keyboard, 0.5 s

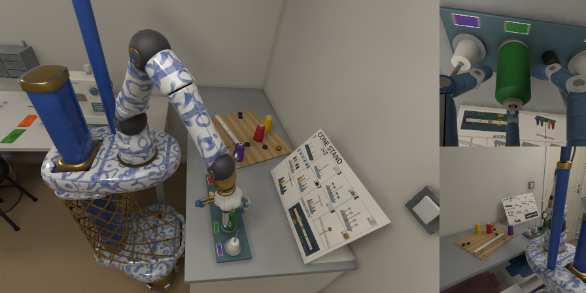R 102 654 404, 24 97 5, 24 -11 97, 58, tips 0 -38 146, 33 19 147, -32 18 146. Base. Camera 1603, 6 66 75, 100 -9 0

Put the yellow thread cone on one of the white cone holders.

> a2 r25 w1 q1 z2
